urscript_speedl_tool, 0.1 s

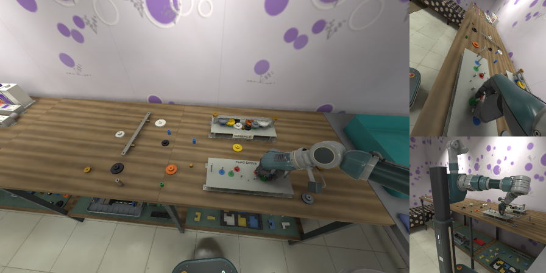R 224 530 273, -3 100 1, -90 -3 43, 11, tips 15 29 124, 15 65 126, 7 45 65, -10 42 57, -22 42 53. Base. Camera 592, 0 74 67, 100 0 0

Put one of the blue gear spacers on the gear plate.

speedl(in_tool([0.000, 0.000, -0.026, 0.00, 0.00, 0.00]), a=5)
rq_move(225)
set_thumb([0.000, 0.000, 0.000])
set_index([0.000, 0.000, 0.000])
set_middle([0.000, -0.002, 0.013])
set_ring([0.000, -0.001, 0.017])
set_little([0.004, -0.007, 0.014])
set_base([0.000, 0.000, 0.00])
